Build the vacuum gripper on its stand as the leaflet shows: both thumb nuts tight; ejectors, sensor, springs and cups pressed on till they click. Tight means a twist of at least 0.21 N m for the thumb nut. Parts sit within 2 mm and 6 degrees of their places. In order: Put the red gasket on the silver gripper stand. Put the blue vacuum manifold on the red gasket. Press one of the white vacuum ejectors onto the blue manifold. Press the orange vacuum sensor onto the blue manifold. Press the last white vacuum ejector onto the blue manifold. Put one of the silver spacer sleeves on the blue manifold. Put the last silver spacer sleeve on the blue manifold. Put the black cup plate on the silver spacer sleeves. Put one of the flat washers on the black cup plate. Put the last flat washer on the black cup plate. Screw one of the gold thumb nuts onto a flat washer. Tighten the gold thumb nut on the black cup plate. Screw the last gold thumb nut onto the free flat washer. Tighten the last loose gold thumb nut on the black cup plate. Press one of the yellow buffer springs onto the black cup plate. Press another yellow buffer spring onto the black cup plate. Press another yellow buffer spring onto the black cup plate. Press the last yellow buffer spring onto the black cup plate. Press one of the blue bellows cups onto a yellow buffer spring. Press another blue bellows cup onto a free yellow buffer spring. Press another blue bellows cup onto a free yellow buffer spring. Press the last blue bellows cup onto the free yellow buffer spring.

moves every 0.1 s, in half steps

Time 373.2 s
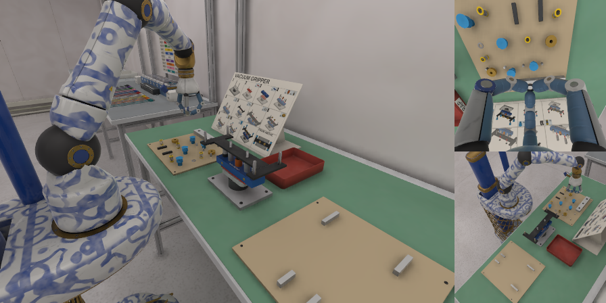C526 R459568478501600501502499600010t500487632i511506632m488506632e442482403

R560454398498484501500e502456416
R564466393498484501500
R564478391498484501500
R562486390498482499500
R565492389498482499500
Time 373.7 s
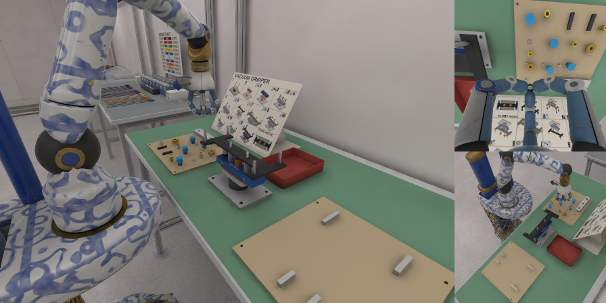C526 R476560449501600501486499599010t500487632i511506632m488506632e440472382

R565496389498484501500
R565500389498484501500
R565500389498484499500
R565500389498484499500
R564500391498484501500
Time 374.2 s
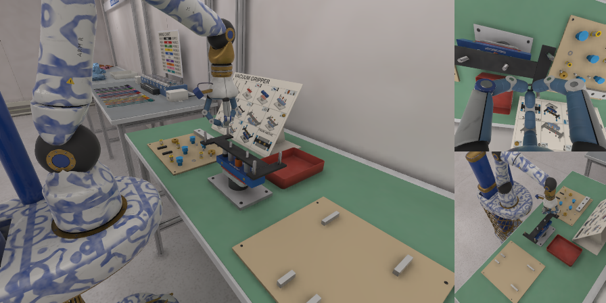C526 R494560419500600501471499596010t500487632i511506632m488506632e436469371

R566500391498484499500
R563502395500484500500
R554506407500486500500
R545514425498490499500
R527520453
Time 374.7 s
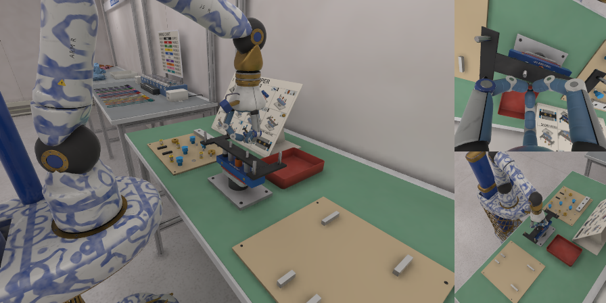C526 R509562395500600501460499591010t500487632i511506632m488506632e439469366

R511520480
R503512495
R500504500
hold
hold
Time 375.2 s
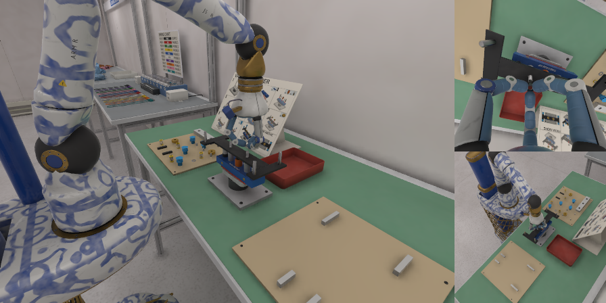C526 R510565394500600500460500592010t500487632i511506632m488506632e441470365

hold
hold
Ri496498498m505499498
hold
hold
R501502498
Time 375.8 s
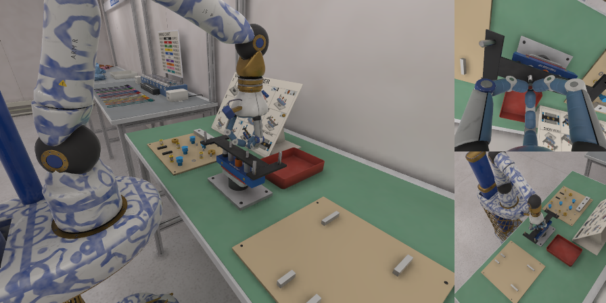C526 R510565394500600500460500592010t500488632i512506632m489507633e441470365

R499506498
R498510499
R498510499
R500510500
R500510500
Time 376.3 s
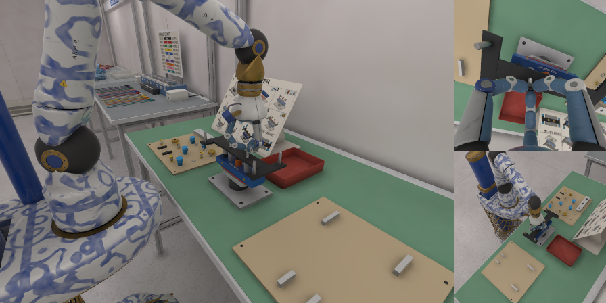C526 R510567394500600500460500592010t500488632i512506632m489507633e441470365

R500510500
R500510500
R501510498t500502499i495498497m505497497
R501510498
R501508498
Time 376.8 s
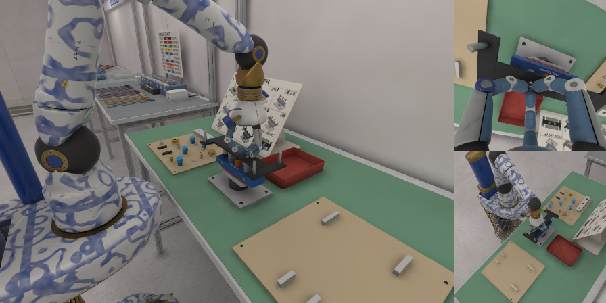C526 R510570394500600500460500592010t500487632i511506632m489507633e443470365

R501508498
R501510498
R501512498m505498496
R500510500
R500510500
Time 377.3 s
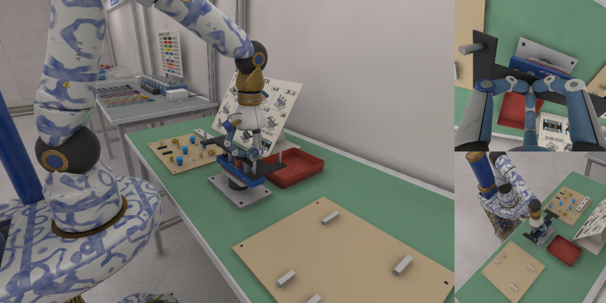C526 R510573394500600500460500592010t500488632i511507632m489507632e444471365

hold
R500500500
hold
hold
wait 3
R501500498t500502499i497498498m504498498
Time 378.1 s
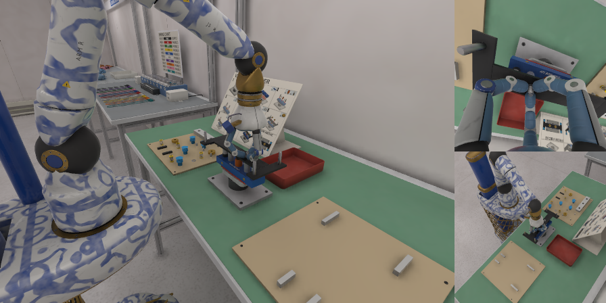C526 R510573394500600500460500592010t500488632i511507632m489507632e444471365

Rt500501499i499499499m501499499
R501498498t500499500i501500500m499500500
Rt500498500i501501500m499501500
Rt500497500i502501500m498501500
Rt500497500i502501500m498501500
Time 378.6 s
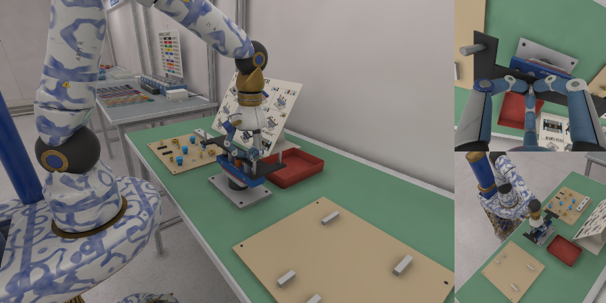C526 R510573393500600500460500592014t500485632i513508632m487508632e444471365

Ri502501500
hold
R499500502t500499500
R498500508
R497500512
R497500510
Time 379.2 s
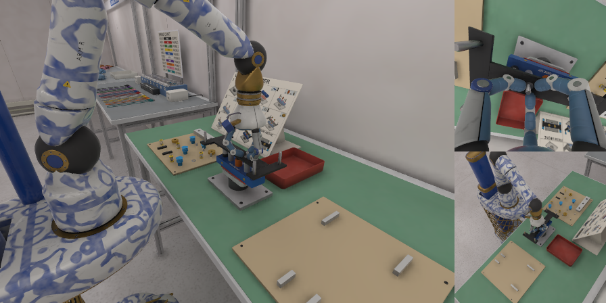C526 R509573395500600500460500592017t500483632i514508632m486508632e444471366

Rt500498500i502501500m497502500
R500496500t500498500
R501492496
hold
hold
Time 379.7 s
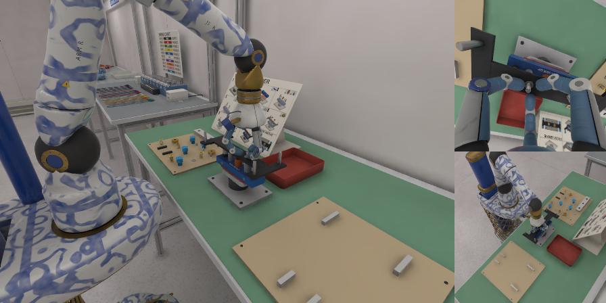C526 R509572395500600500460500592022t500481632i516509632m483510632e444471366

hold
R500490500
R499476502t500499500i501501500
R494458509500498500500
R482444520
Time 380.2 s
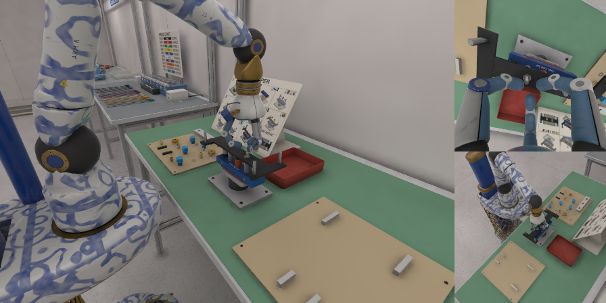C526 R508565396500600500459500591023t500480632i517510632m483510632e441470366

R460448543500494500500
R439460566500490500500
R427476580499490502500
R423490585499490502500
R423500587500490500500
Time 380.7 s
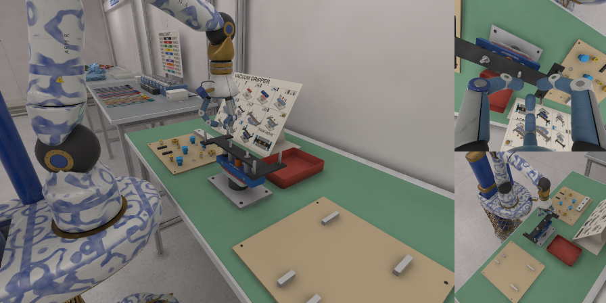C526 R490558415501600499452501587024t500480632i517510632m483510632e430467368

R421504587500488500500
R423514585501488502500
R426528582501490502500
R434550576502490501500
R441568565502488501500
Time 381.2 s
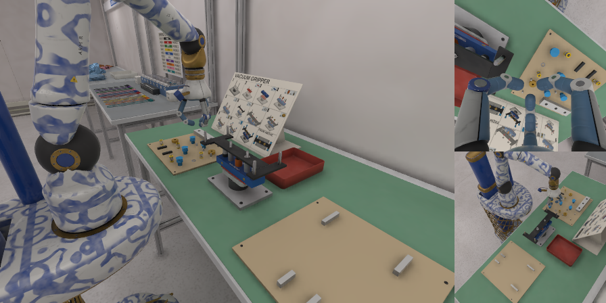C526 R470566437501600499443501582024t500480632i517510632m483510632e431468373

R456586550502490501500
R468596535502490501500
R482590520502492501500
R494576509
R498554501
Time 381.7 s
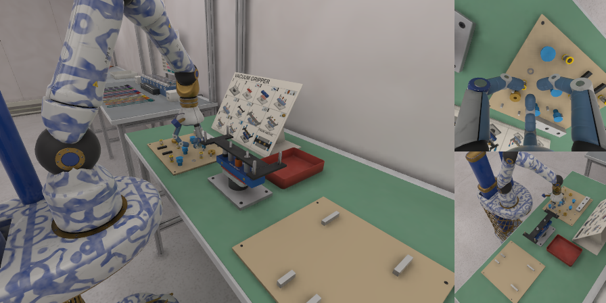C526 R464589444500600500437500578024t500480632i517510632m483510632e442473384

R500532500
R501514498
R500504500
R500500500
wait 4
R500504500t500501500i499499500m501499500
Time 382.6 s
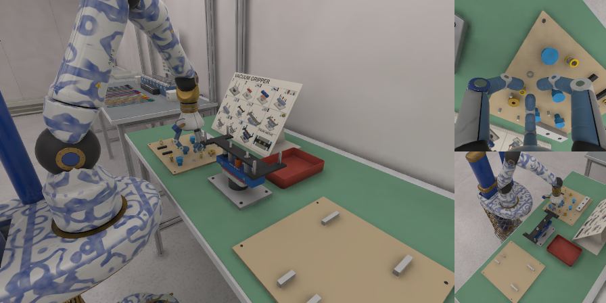C526 R464591444500600500438500578024t500480632i517510632m483510632e444475386

R500510500t500503499i496498498m503498498
R500518500t500501500i500499500m501500500
R501526498t500502500i497498499m503499499
R501534498t500501501i500500501m500500501
R500534500t500501500i498499500m501499500
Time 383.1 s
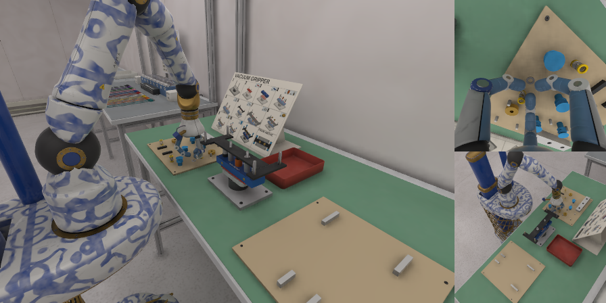C526 R464598444500600500437500578018t500483632i515508632m485509632e447477389

R500528500i501500501m499500501
R500518500
R501512498
R501508498
hold
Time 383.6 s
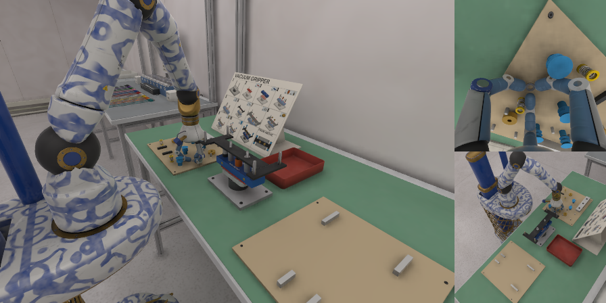C526 R464602444500600500437500578018t500483632i515508632m485508632e449479391

R500502500t500500501i500501501
Rt500499501
hold
Rt500502501i498500501m502499501
Rt500504501i496498501m504498501
Rt500505500
Rt500505500i495498500m505498500
Rt500504500i495498500m505498500
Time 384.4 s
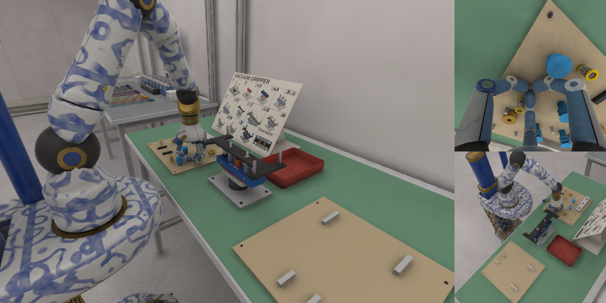C526 R463602444500600500437500578010t500488633i512506633m488507633e449479391

Rt500500499i499500500m501500500
Rt500502498i496498497m504498497
Rt500503497i495497496m505497496
R501496498
R501484498
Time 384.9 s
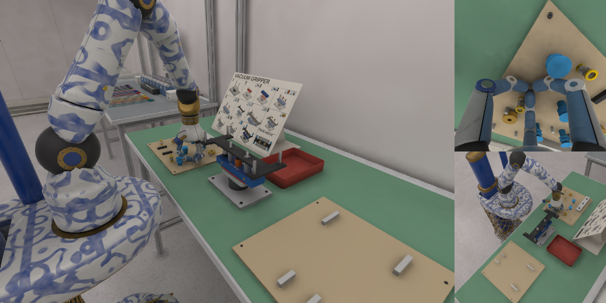C526 R464601444500600500438500578010t500488633i512506633m488506633e448479391

R500466500i495498497
R500448500
R503426497500504500500
R506406493499508502500
R514394487499510502500
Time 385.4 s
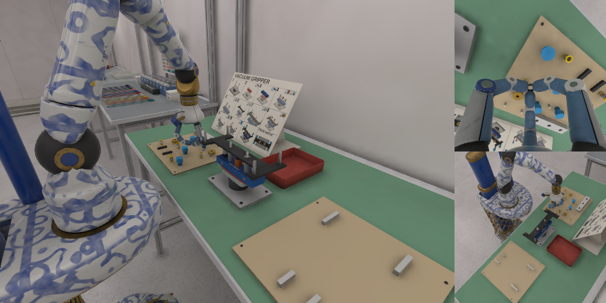C526 R465582443500600500441500580010t500488632i511506633m488506633e441473382

R525392476499512502500
R539402461500514500500
R556418447498514499500
R570444432498512501500
R580470424499512502500
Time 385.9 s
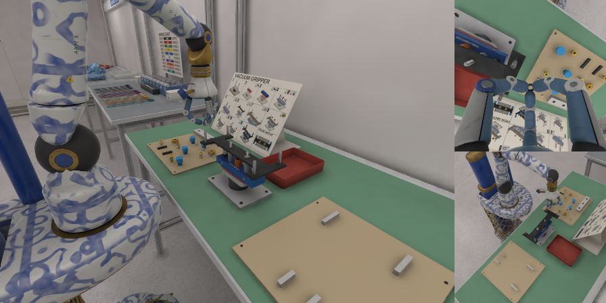C526 R479561429500600501451500587010t500488632i511506633m488506633e430468372

R586488419500514500500
R581500420498514499500
R568508431498510499500
R553516448498508499500
R533520469
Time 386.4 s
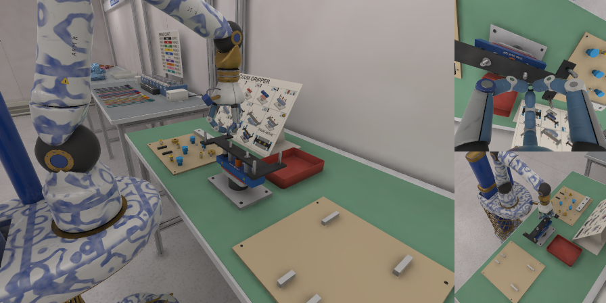C526 R498563412499600500459500591010t500488632i511506633m488507633e435468369

R516520486
R503512495
hold
hold
hold
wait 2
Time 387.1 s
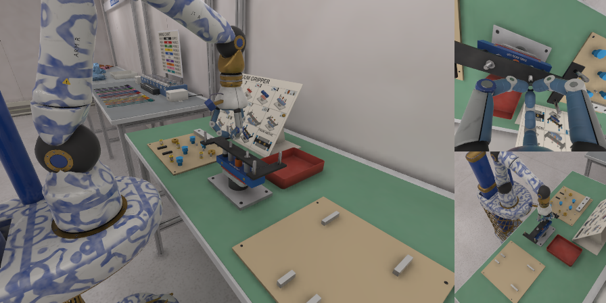C526 R499565410500600500460500591010t500488632i511506633m488507633e437469369

hold
R500502500
R498506499502500501500
R499508498
R499508498502500499500
R501510498
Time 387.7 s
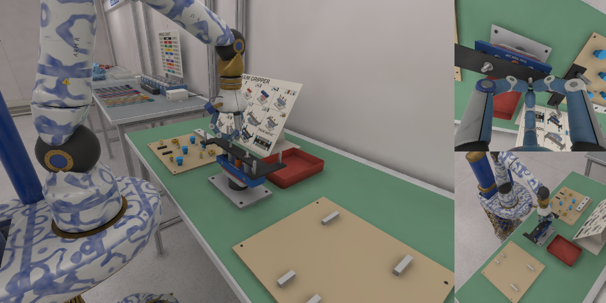C526 R498567410500600501459499591010t500488632i511506633m488507633e437469369

R500510500
R500510500
R500510500
R500510500
R500510500
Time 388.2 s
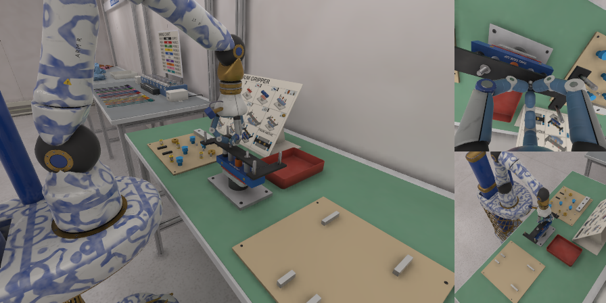C526 R498570410500600501459499591010t500488632i511506633m488507633e438469369

R501510498
R501510498
R501510498
R501510498
R501508498
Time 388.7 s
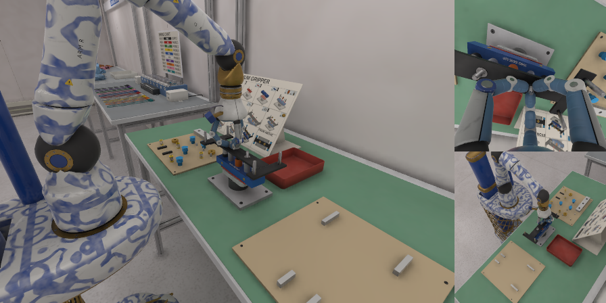C526 R498572410500600501459499591010t500488632i511507633m488507633e439470369

R501508498
R501508498
R500500500
hold
Rt500502499i495496497
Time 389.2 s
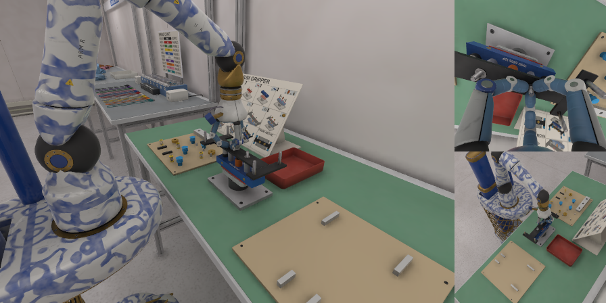C526 R498573410500600501460499591010t500488632i512507633m489507632e440470369

hold
hold
hold
R501500498i496497497m504497497
Rt500501500i498499499m502499499
Rt500499500i501500500m499500500
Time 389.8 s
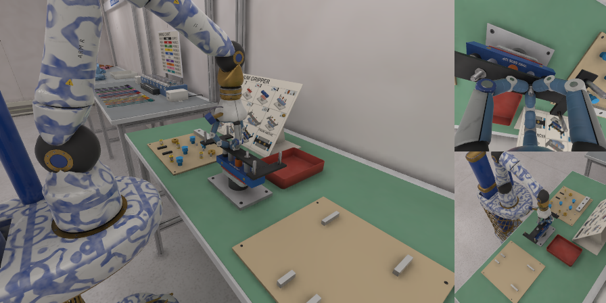C526 R498573410500600501459499591010t500488633i512506633m489507632e440470369

Ri501501500m499501500
Rt500497500i502501500m498501500
R500498500t500497500i503501500m498501500
Rt500497500i503502500m498501500
Rt500498500i502501500
hold
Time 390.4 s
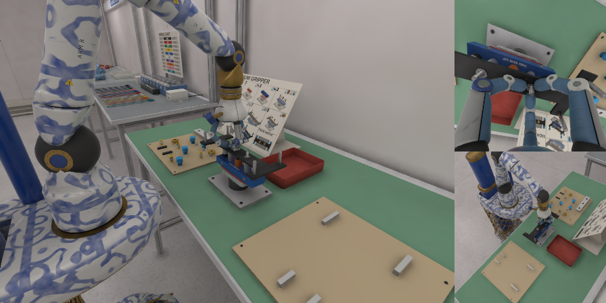C526 R498573410500600501460499591017t500484632i515508633m486508632e440470369

R498500506
R497500512m499500500
R497500512
Rt500498500i501501500m498501500
R500496500t500498500
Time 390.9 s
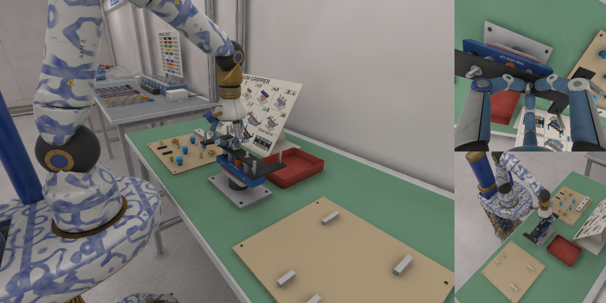C526 R498573412500600501460499591019t500482633i515508633m485508633e440470370

R501494498t500498500i501501500
R501490496t500499500
R501486496
R501478498
R501470498
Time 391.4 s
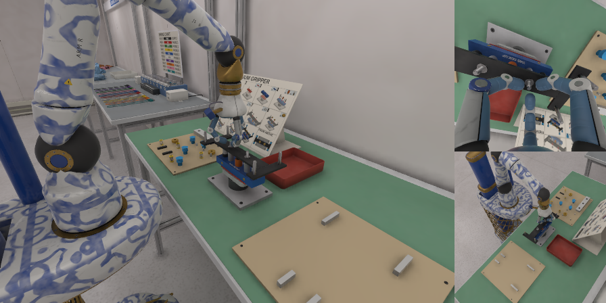C526 R498569411501600501459499591022t500481633i516509633m484509633e438469369

R501472498
R501480498
R502490499
hold
R500500500
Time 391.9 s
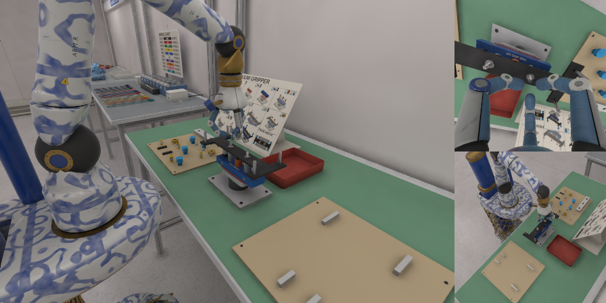C526 R499565411500600501460499591022t500481633i516509633m484509633e436469369

hold
hold
Rt500495504i505503504m495503504
Rt500478514i519511514m481511514
Rt500458516i539523516m461523516
Rt500451508i546527508m454527508
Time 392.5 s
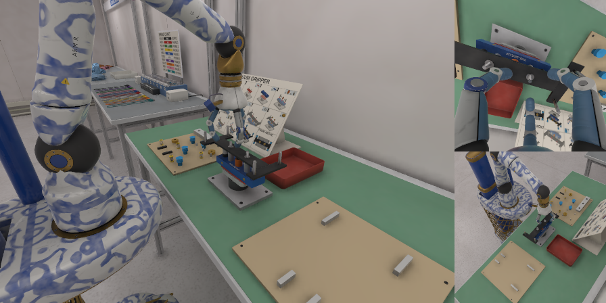C526 R498565411500600501460499591087t500448649i544526649m456526649e436469369

Rt500462500i533519500m468519500
Rt500479497i518510497m482511497
Rt500491498
Rm496502499
hold
